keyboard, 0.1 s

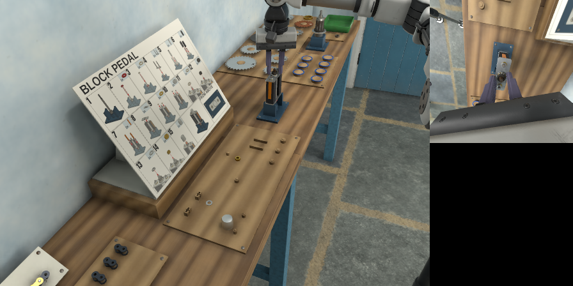R 146 497 991, 0 100 0, -100 0 6, 23. Camera 643, -4 61 79, 100 7 0

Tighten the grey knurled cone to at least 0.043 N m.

> x5
